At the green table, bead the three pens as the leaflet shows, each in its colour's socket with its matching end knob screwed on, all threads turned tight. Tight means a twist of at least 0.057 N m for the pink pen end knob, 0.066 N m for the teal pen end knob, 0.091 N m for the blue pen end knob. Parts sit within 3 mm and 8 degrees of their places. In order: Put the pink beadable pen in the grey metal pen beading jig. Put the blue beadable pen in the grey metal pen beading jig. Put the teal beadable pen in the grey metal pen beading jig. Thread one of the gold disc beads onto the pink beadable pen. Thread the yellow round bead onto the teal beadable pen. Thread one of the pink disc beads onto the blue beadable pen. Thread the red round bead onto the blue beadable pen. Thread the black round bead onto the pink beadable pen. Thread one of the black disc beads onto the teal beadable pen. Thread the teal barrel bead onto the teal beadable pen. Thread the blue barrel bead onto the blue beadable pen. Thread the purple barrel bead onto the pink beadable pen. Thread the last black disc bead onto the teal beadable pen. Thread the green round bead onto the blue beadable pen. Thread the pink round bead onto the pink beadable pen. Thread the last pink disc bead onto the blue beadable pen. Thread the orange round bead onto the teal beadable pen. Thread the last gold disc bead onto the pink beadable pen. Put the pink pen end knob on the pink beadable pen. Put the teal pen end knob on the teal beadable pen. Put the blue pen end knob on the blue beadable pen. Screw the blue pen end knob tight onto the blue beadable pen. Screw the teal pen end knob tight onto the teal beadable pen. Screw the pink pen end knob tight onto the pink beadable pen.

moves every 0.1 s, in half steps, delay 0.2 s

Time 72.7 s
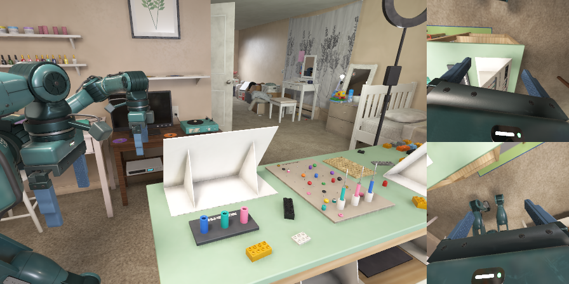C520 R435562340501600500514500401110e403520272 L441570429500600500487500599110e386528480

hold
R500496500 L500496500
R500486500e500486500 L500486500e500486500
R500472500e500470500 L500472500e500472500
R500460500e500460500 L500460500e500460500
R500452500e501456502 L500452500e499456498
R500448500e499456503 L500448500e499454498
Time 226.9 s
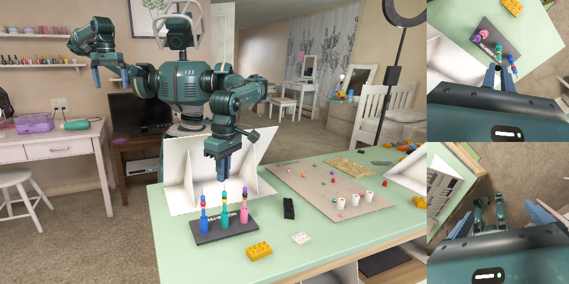C520 R402527479500600499402500522110e349484532 L506581394499600500434499425014e539526462

L503510497
L502512499e502498499
L500512500
L500508500
hold
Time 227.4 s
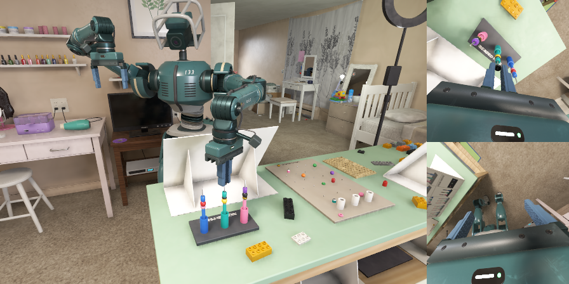C520 R402526479500600499402500522110e349483532 L507584393499600500434499425014e538527462

hold
L500500500
L500512500
L503522501
L503524501
L502518499500500500514
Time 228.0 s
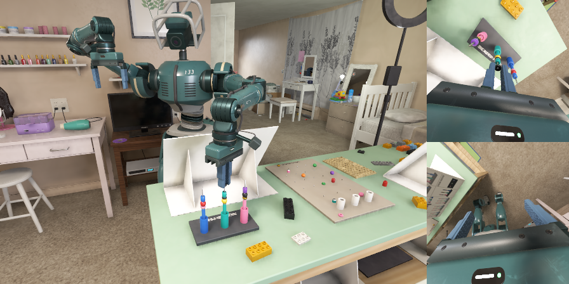C520 R402527479500600499402500522110e349483532 L507586393499600500434499425014e538528462

L500510500
hold
L500500500
L500498500
L500484500
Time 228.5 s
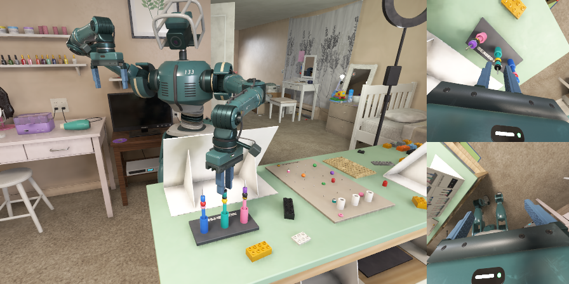C520 R402527479500600499402500522110e349483532 L507589393499600500434499425028e538529462

L500466500
L504452500
L508448503500498500500
L518456505500496500500
L526472510500494500500
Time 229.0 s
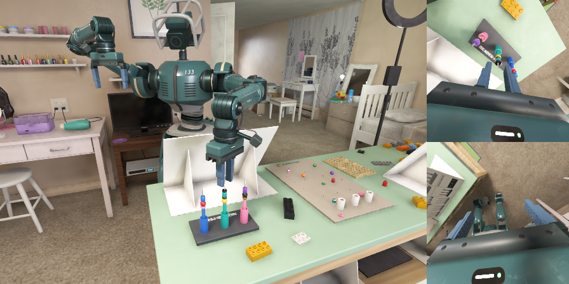C520 R402527479500600499402500522110e349483532 L508580393499600500434499424028e540526462

L547486519500488500500
L570496526500482500500e568492527
L588506532500480500500
L596516537500482500500
L602526539500482500500
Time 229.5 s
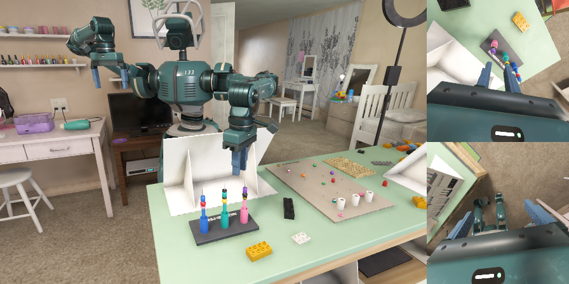C520 R402527479500600499402500522110e349484532 L523577399499600499444499417028e554523468

L602530539503482501500
L597530539503482501500
L596532541500480500500
L596532546500480500500e559506555
L594532551500480500500e554502560
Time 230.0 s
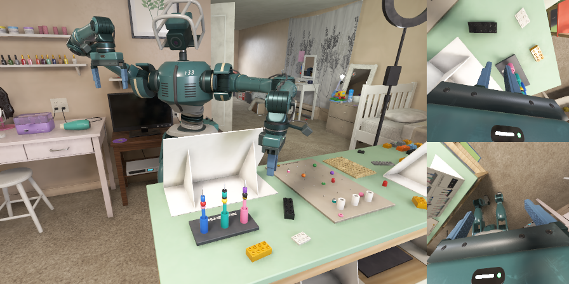C520 R402527478500600499402500522110e349484532 L550584409499600499460499409028e573527482

L589530555500480500500
L586530563502480499500
L582530569500478500500
L579530573500478500500
L574528577500480500500
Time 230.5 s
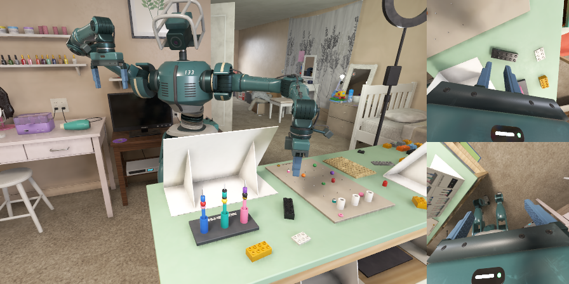C520 R402527478500600499402500522110e349484532 L573593425499600499478499402028e587528499

L568526582502480499500
L563526586502480499500
L560524589500480500500
L559526592500480500500e519494585
L557526593500480500500e513494581
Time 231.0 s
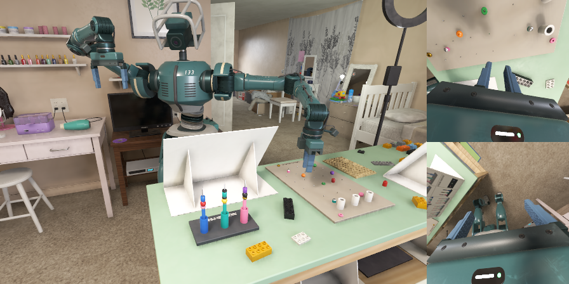C520 R402527478500600499402500522110e349484532 L592600447499600499497499400028e594527521

L557524591500480500500e508494579
L557524591500480500500e502490575
L557526591500480500500e499494572
L557524591503480501500
L555522587501480502500
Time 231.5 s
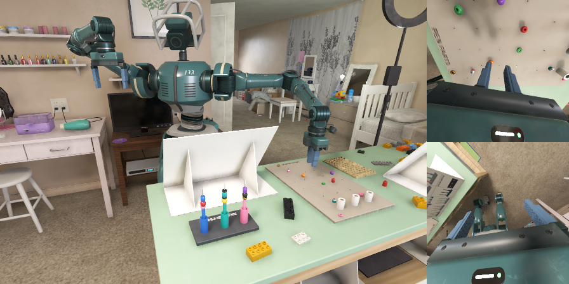C520 R402527479500600499402500522110e349484532 L607607472499600499516499401028e596525542

L553522584500482500500
L543520571500486500500
L534514555502488499500
L522510536502492499500
L513506520500496500500e497508514
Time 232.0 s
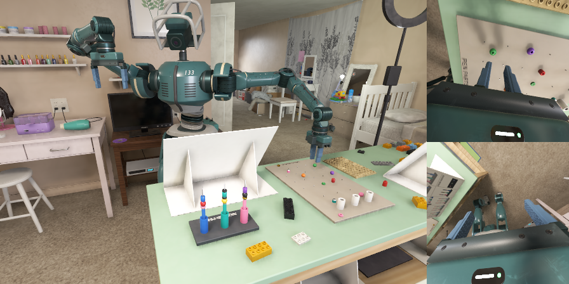C520 R402526479500600499402500522110e349484532 L620612492499600499531499405028e594524555

L506502508e498506510
hold
L500500500
hold
L500502500
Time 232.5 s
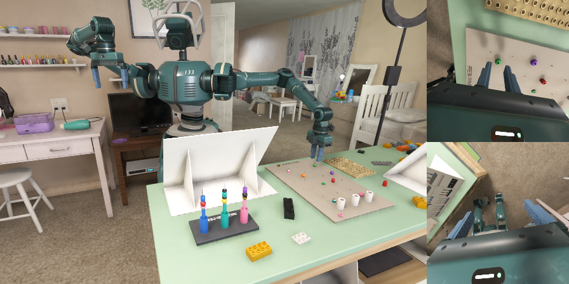C520 R402527479500600499402500522110e349484532 L622613495499600499532499405028e593524556

L500512500
L500522500
L500530500
L500534500
L500528500
L499518498
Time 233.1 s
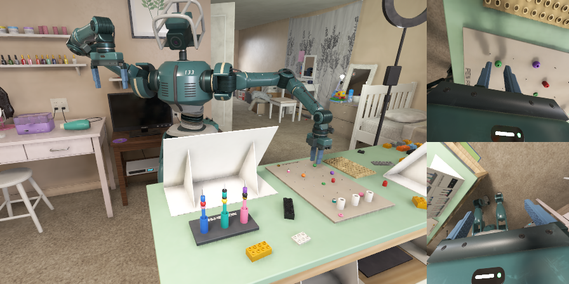C520 R402527479500600499402500522110e349484532 L622618495499600499532500405028e594526554

hold
L500502500
L500500500500500500472
hold
hold
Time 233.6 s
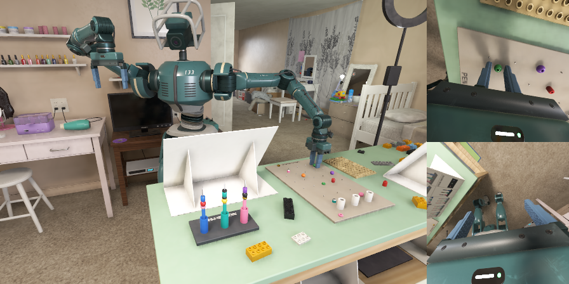C520 R402527479500600499402500522110e349484532 L621621494499600499532499405028e594526553

hold
hold
hold
hold
L501488502
L500476500
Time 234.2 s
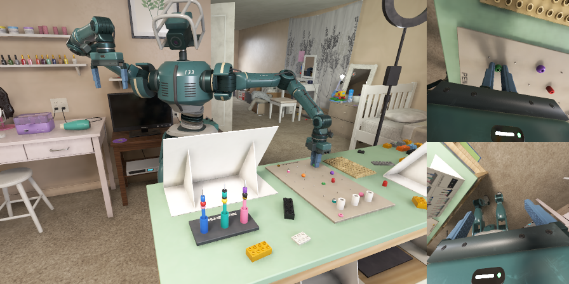C520 R402527479500600499402500522110e349484532 L621621494499600499532499405015e594526553

L494468492499504498500
L482466479500510500500
L469458459500514500500
L454452439500516500500e504500483
L444448426500516500500
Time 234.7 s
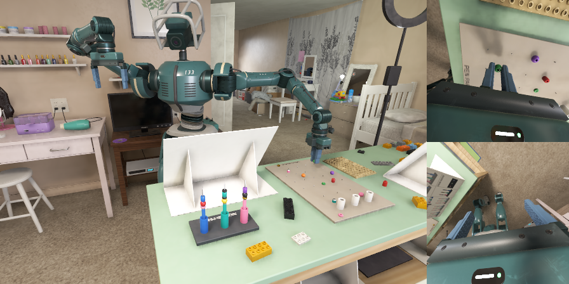C520 R402527479500600499402500522110e349484532 L618613490499600499526499404015e594524554

L440450421500516500500
L437452420501516502500
L438454418501516502500
L438454418500516500500
L438456418500518500500
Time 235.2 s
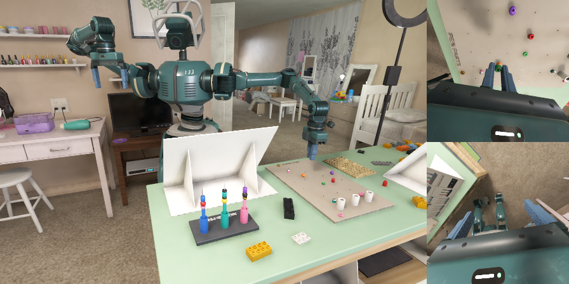C520 R402527479500600499402500522110e349483532 L602599469499600499512499401015e596524542

L437456418500520500500
L437456418500520500500
L438454418500518500500
L438454418500518500500
L439456419500520500500
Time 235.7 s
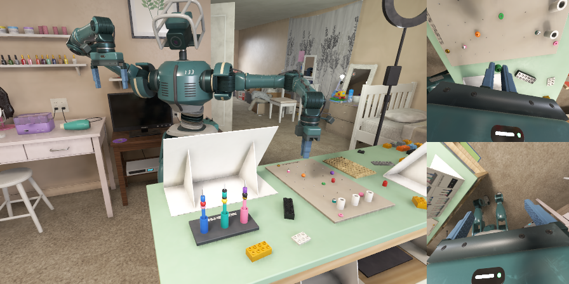C520 R402527479500600499402500522110e349483532 L584586445499600500492500400015e595526522

L442460425500518500500
L452466438498514501500
L463472450498512501500
L477480466500508500500
L485488480500504500500
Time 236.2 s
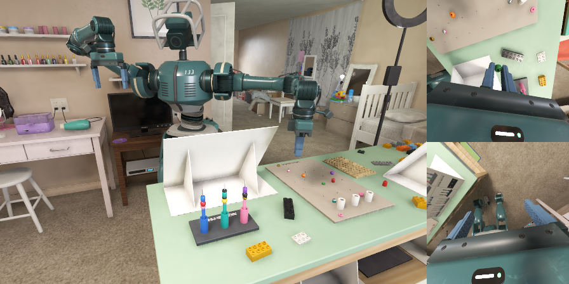C520 R402527479500600499402500522110e349483532 L571577429498600500479499402015e588527503

L492496492
hold
hold
B500500499
B497503492
L500500500 B493507479
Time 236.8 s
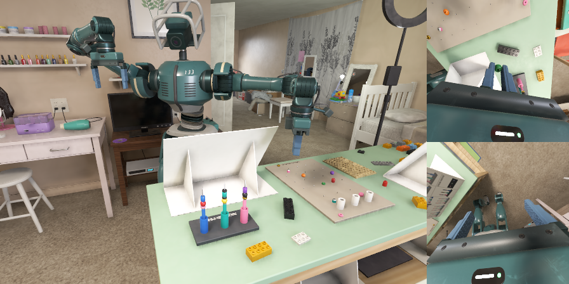C520 R402527479500600499402500522110e349483532 L569575427498600500477499403015e587527500

B488513464
B484517451
B480521440
B478524432
B477526428
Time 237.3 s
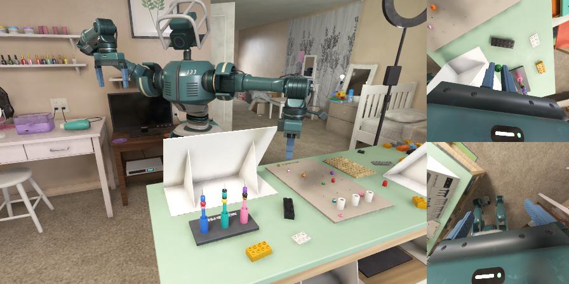C520 R399527493500600499407500536110e355483554 L557575418498600500463500407015e585527488

B477526427
B478525430
B480522436
B482519445
B486515456
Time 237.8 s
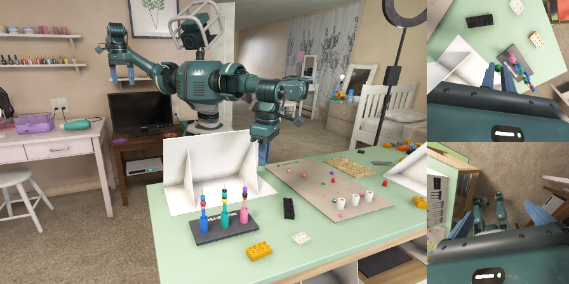C520 R400526521500600499419500559110e373483591 L533575407499600500441499420015e579527467

L500500500498502501500 B490510470
B496505486
L499500498500500500500
hold
hold
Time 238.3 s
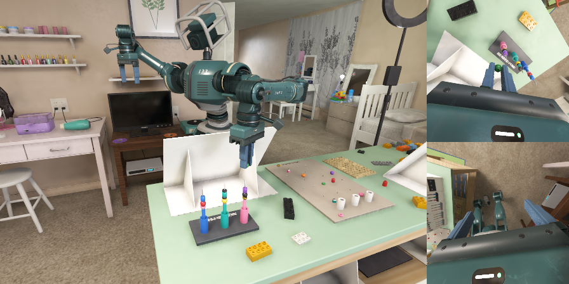C520 R402526530500600499425500566110e382483603 L524575404498600500433499426015e575527460

hold
hold
hold
L484500494500504500500
L465500485500506500500
L439502474500510500500
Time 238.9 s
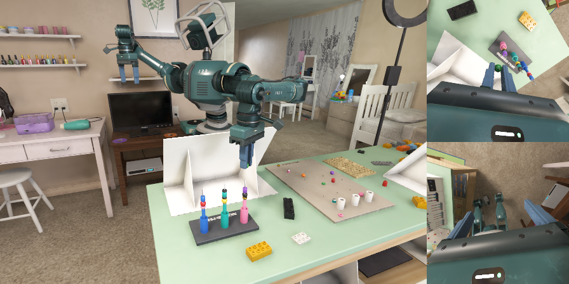C520 R402527530500600500425500566110e382483602 L524575404498600500433499426015e574527459

L420502465500512500500
L406504460500514500500
L403506457498516501500
L414512463497518499500
L433516470497518499500
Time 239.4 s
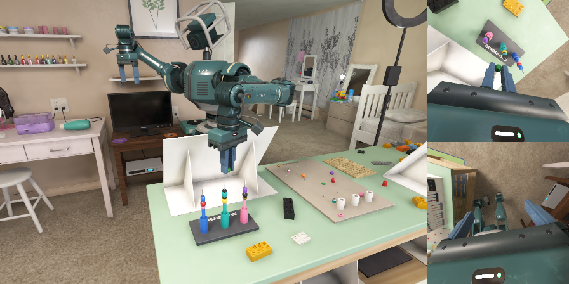C520 R402527530500600500425500566110e382483602 L504576395498600501425500434015e553529450

L456518480498516501500
L476518489498510501500
L491510495
L497504499
hold
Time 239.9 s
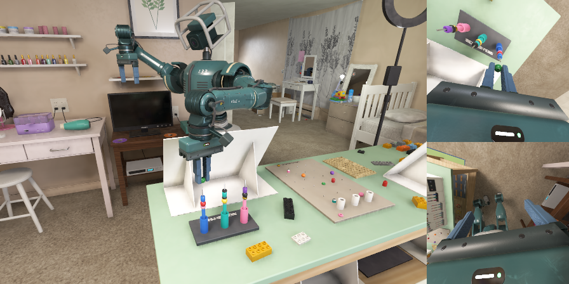C520 R402527530500600500425500566110e382483602 L491580389499600500417499444015e540530448

L500500500
hold
L501502497
L503506492
L503508492
L502510495
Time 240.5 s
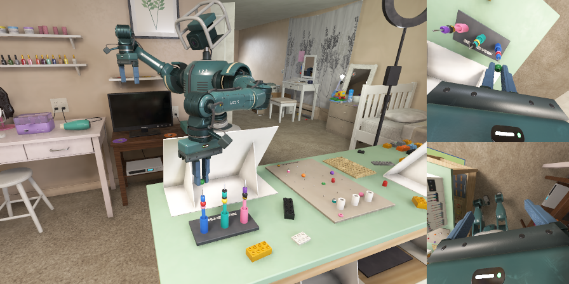C520 R402527530500600500425500566110e382483602 L491581389498600500417499444015e539530448

L501510497
L502512499
L500512500
L500508500
hold
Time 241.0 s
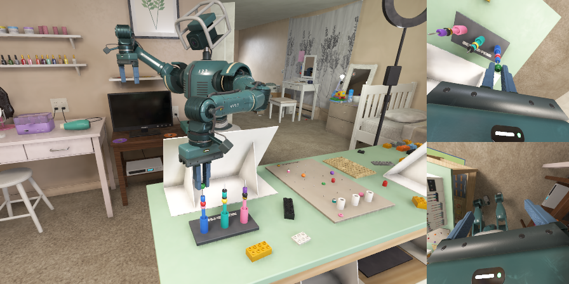C520 R402527530500600500425500566110e382483602 L491584388499600500417499444015e539531448

hold
L502512499
L504524498e503502501
L502526499
L500518500500500500510
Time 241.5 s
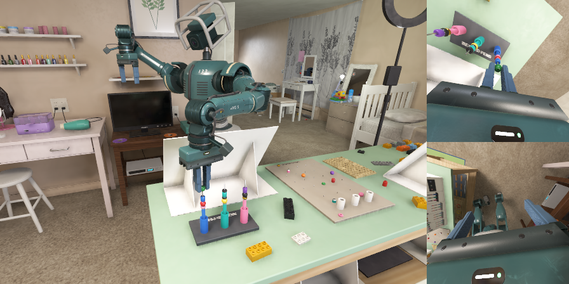C520 R402527530500600500425500566110e382483602 L492587388499600500417499444015e539532448

L499510503502500499509
L500504500
hold
L500498500
L500484500
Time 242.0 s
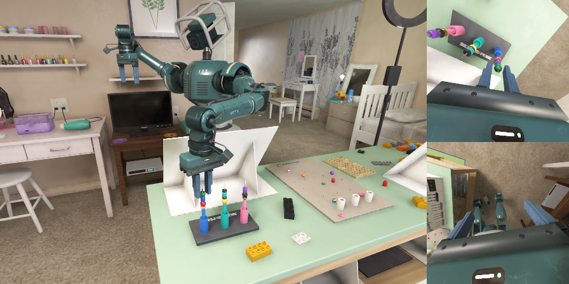C520 R402527530500600500425500566110e382483602 L492589388499600501417499444024e538533448

L502466499
L507450501
L515442504500498500500
L531454511500482500500
L550470515500462500500
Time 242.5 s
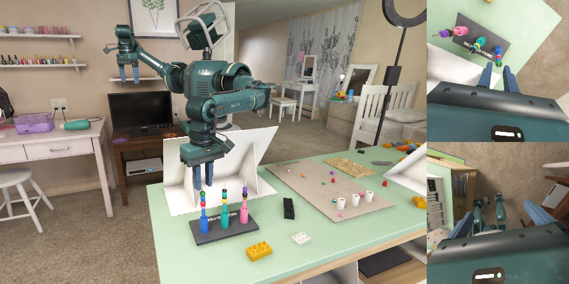C520 R402527530500600500425500566110e382483602 L493580388499600501418499443024e540529448

L572488521500452500500
L588500527501450502500
L600512531501452502500
L605518531502456499500
L603524532502454499500
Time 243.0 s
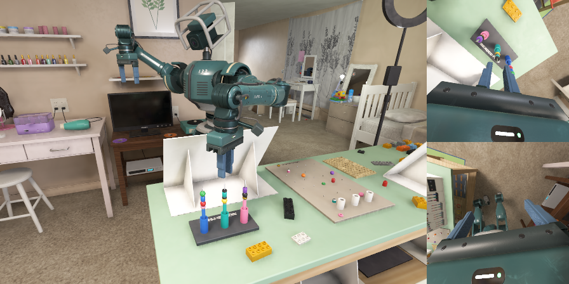C520 R402527530500600500425500566110e382483602 L513577394498600500447499415024e562529453

L600526531502452499500
L602526530500450500500
L603526532500448500500
L603526532502446499500
L603526532502448499500
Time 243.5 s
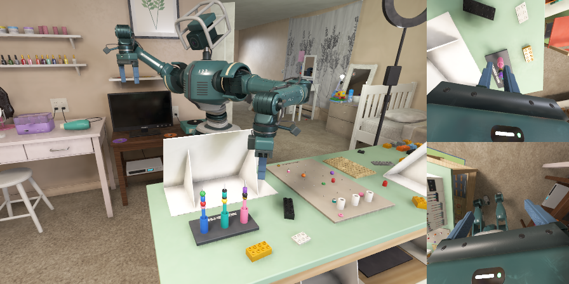C520 R402527530500600500425500566110e382483602 L541584403498600500490499401024e583528466

L603526532500448500500
L603524532500448500500e546488552
L602524530502448499500e539494551
L602526530500448500500
L602526530500448500500
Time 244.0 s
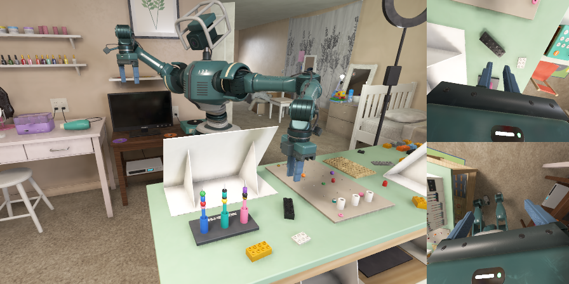C520 R402527530500600500425500566110e382484602 L568590411499600500538500407024e596524481

L603526532500448500500
L603526532500448500500
L605526531502448499500
L602526530502448499500
L602526530500450500500e511504526
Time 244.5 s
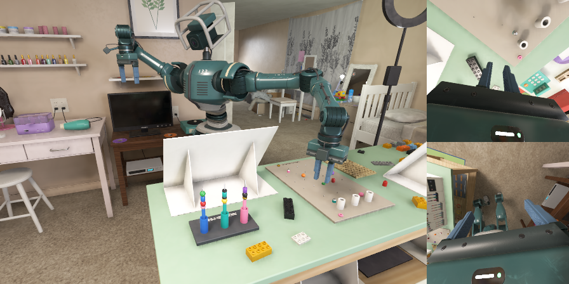C520 R402527530500600500425500566110e382483602 L596598419498600500577501436024e602521492

L603526532500456500500
L603528532500462500500
L600530531499462498500
L595532529499458498500
L580532524499454498500
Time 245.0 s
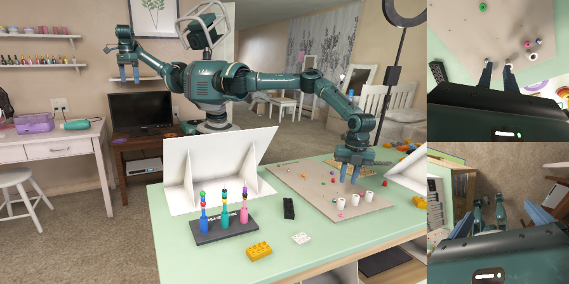C520 R402527530500600500425500566110e382483602 L624605428498600500596501473024e604523495

L563530519500456500500
L538526512500466500500
L519522505502480499500
L509512501
L503504501499498498500
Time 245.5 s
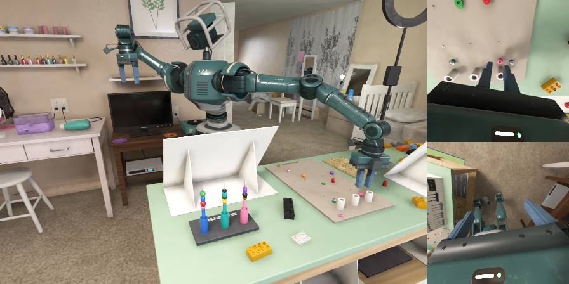C520 R402526530500600499425500566110e382483602 L638613432498600499600502506024e602529491

L500500500
hold
hold
L498512501
L498524501
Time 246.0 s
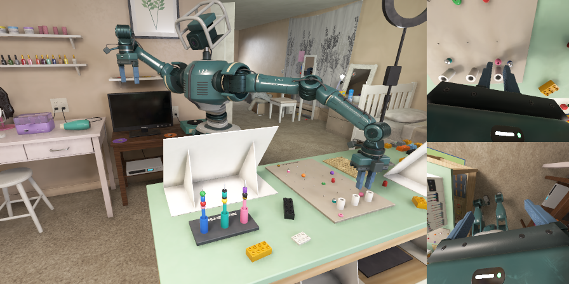C520 R402527530500600500425500566110e382483602 L639614432499600499600501507024e602529491

L500532500
L500532500
L502526499
L500516500500500500476
L500508500
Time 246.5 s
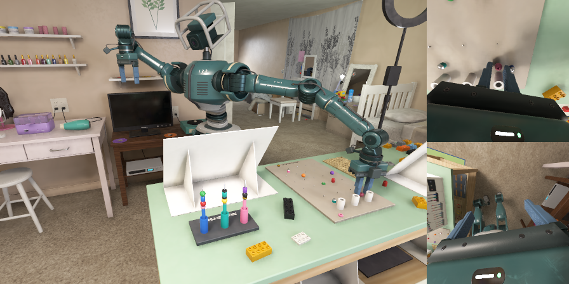C520 R402527530500600500425500566110e382483602 L639621432499600499600501507024e600533488

hold
hold
L500500500
L500488500
L496474502500502500500
L484464503500516500500
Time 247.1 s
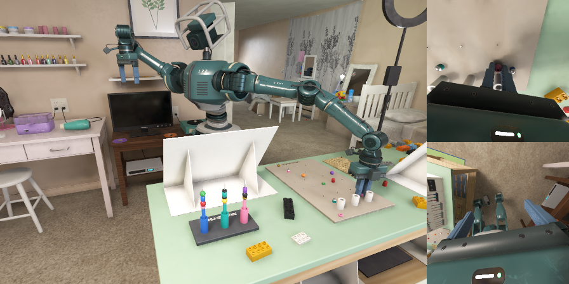C520 R402527530500600500425500566110e382483602 L638621432499600499600501507015e600533488

L465462500501532502500
L441462499501542502500
L423462498500546500500
L419466498500546500500
L423474498500544500500
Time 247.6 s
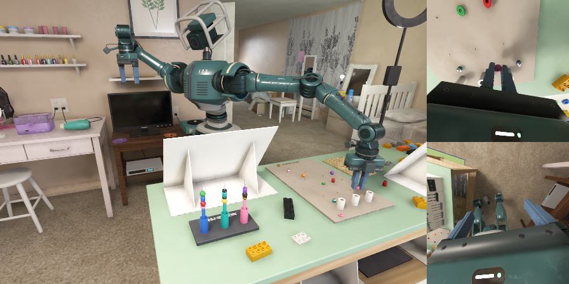C520 R402527530500600500425500566110e382483602 L629612432499600500598501483015e604523497

L427478497501546502500
L428480494501550502500
L426478490501552502500
L425478487500552500500
L423476483500550500500
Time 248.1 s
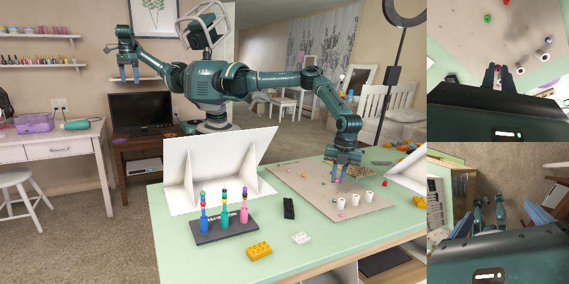C520 R402527530500600500425500566110e382483602 L609605431499600500581501442015e605519500

L420474480500550500500
L415472475501552502500
L414472472501552502500
L410472469500552500500e485518461
L410470467500550500500
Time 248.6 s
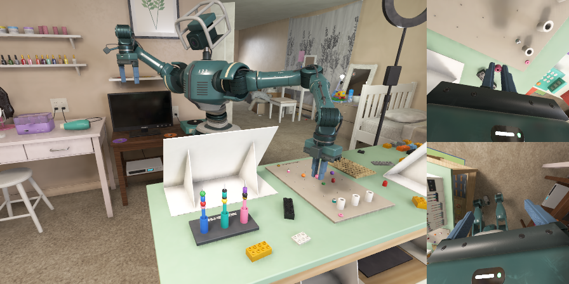C520 R402527530500600500425500566110e382483602 L587598426499600500545501411015e603519495

L412470464498550501500
L418474466500550500500
L420474467501552502500
L423474468501552502500
L420474467498548501500
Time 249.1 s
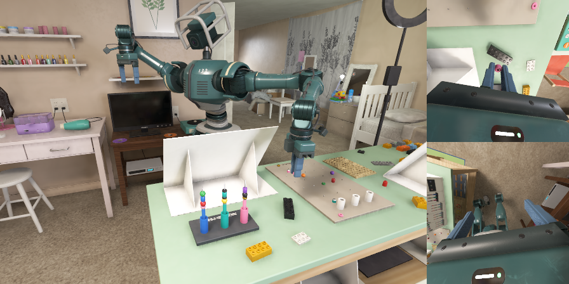C520 R402527530500600500425500566110e382483602 L564590417499600500499500400015e597523482

L418472466498546501500
L410472463500546500500
L406472460500546500500
L410476463500548500500
L419482468498550501500
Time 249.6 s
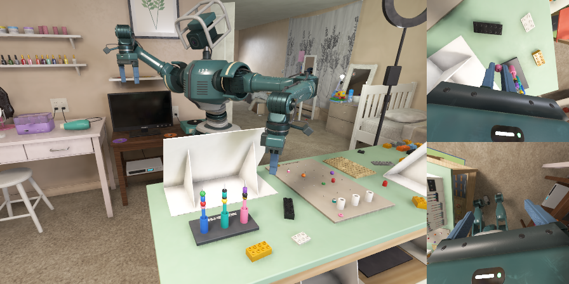C520 R402526530500600500425500566110e382483602 L541582408498600501455500411015e584527467

L436490473498550501500
L453498481498548501500
L471506488500536500500
L484510494500520500500
L492508497500508500500
